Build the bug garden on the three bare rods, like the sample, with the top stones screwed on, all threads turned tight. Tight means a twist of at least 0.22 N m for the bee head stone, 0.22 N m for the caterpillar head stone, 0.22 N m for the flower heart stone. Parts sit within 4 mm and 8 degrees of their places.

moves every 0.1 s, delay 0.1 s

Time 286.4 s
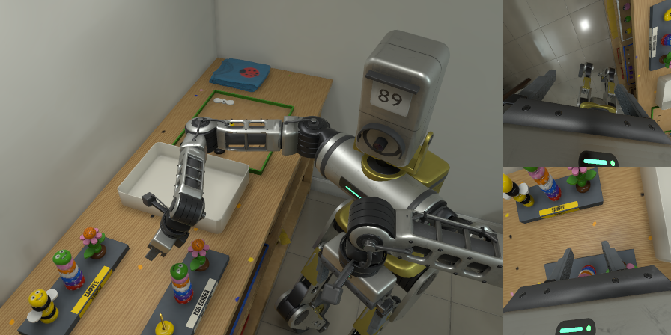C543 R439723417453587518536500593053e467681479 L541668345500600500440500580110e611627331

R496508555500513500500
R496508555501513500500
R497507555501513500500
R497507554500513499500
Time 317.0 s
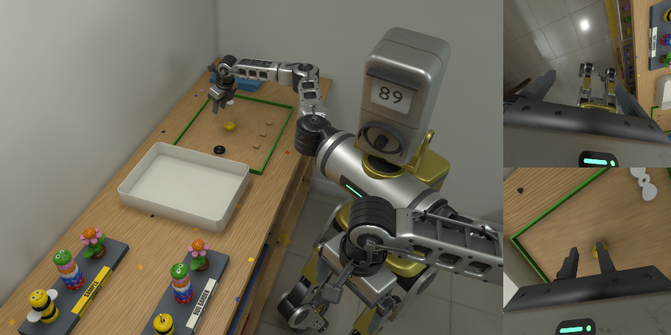C543 R470741590480597516563500578033e545680547 L541668345500600500440500580110e611626330

hold
R499500500
hold
hold
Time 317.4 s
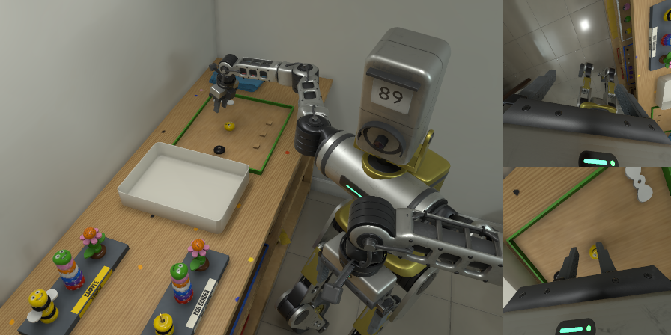C543 R471741591480597516563500577033e544680547 L541668345500600500440500580110e611626330

B500500507
B500500520
B500500535
R499500499 B500500548
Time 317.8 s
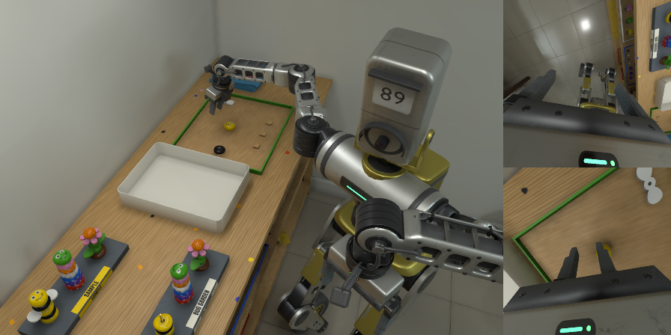C543 R465741587480597516560500580033e541680546 L545668343500600500437500577110e614626331

R499500499 L501500500 B500500558
R499500499 B500500565
B500500570
B500500572
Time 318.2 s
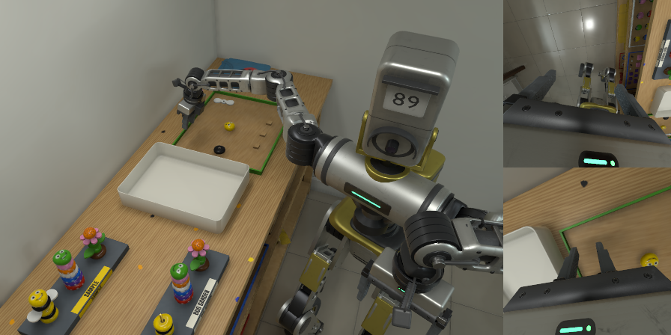C543 R439741562477597512545500589033e523680537 L563668338500600500424500565110e631626337

R500500500 B500500571
B500500567
B500500560
B500500550
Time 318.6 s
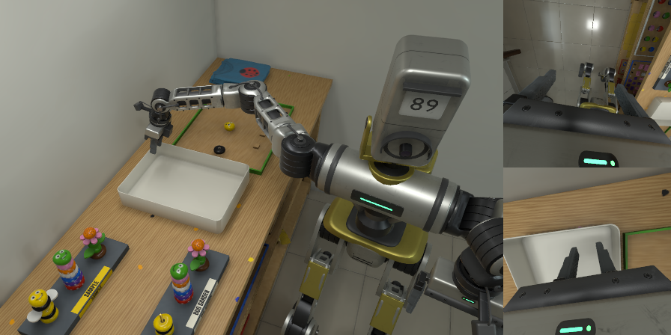C543 R415741528475597507525500597033e503680521 L584668335500600500412500547110e651626350

B500500538
R501500501 B500500525
Re503504501 B500500511
R501500502 L499500500 B496500501
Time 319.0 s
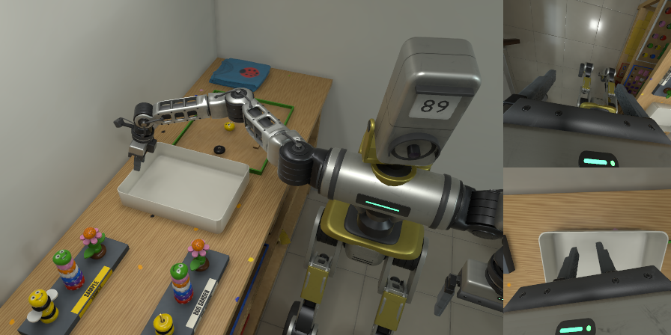C543 R407741510475597504515500599033e493680511 L594668335500600500407500537110e661626358

B488500496
L500499501 B478500494
B468500493
B460500492
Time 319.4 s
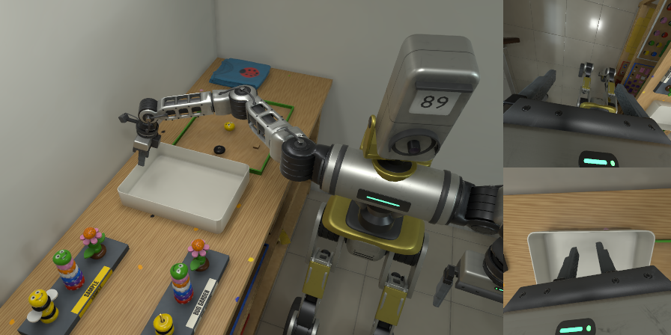C543 R411741519475597504516500599033e496681516 L595668341500600500408500539110e662626363

B453501490
B447501489
B441501487
B437500486
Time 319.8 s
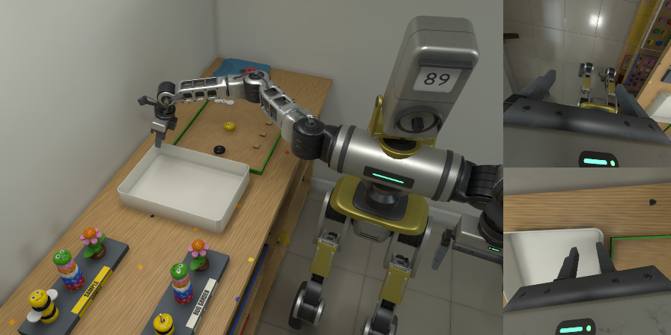C543 R422741544475597505519500598033e506681537 L601668361500600500409500542110e668626379

B434500486
B432501486
B432501485
B433501485
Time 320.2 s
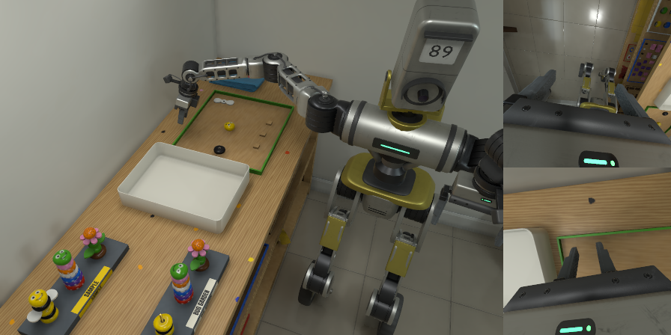C543 R439741579475597506523500597033e522681567 L609668387500600500411500546110e677626402

B436501486
B439501487
B444501488
B450501489
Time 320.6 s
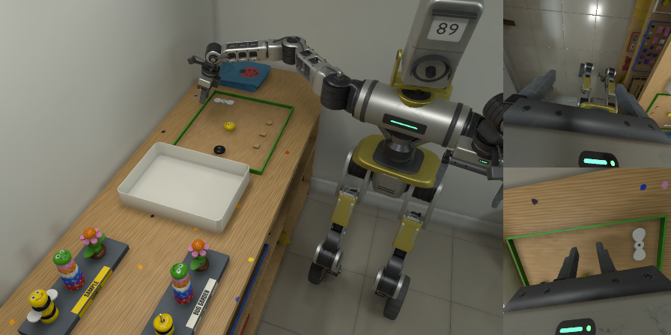C543 R456741610475597507527500596033e539681596 L618668412500600500413500549110e687626424

B457500490
B464500492
B473500494
B482500496
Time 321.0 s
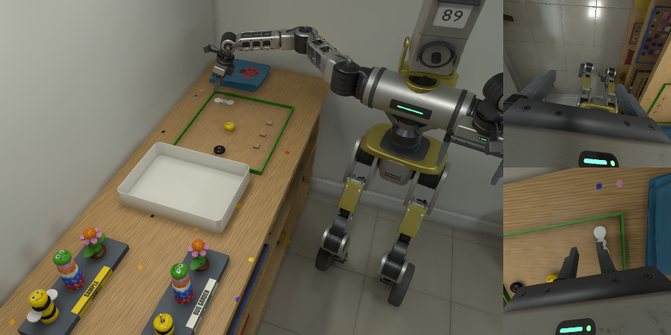C543 R468741631475597508530500595033e552681615 L625668428500600500414500552110e694626439

B492500498
hold
hold
R502505502 B500500500
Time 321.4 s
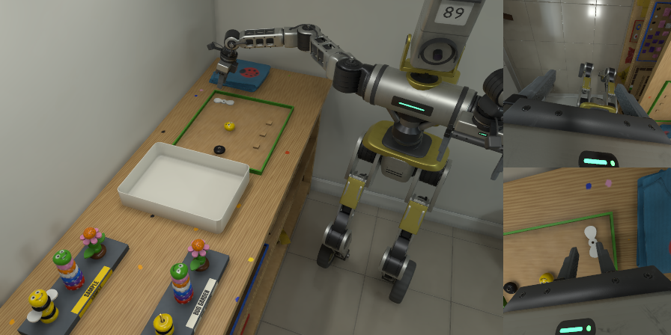C543 R470741634476597508531500595033e555681620 L626668431500600500415500552110e696626443

R504511506
R506521511500501500500
R507528512
R506526509
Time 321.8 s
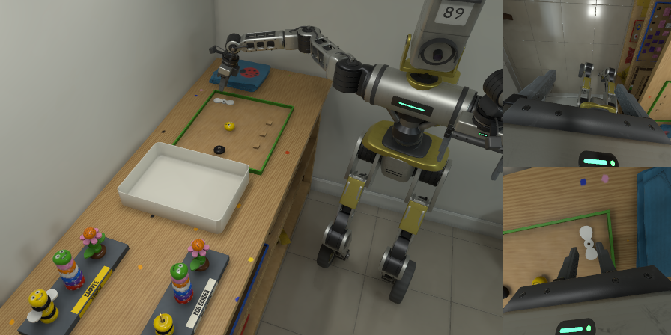C543 R472747637476597508531500595033e555683620 L626668431500600500415500552110e696626443

R503520504
R501512501
R500506500
hold
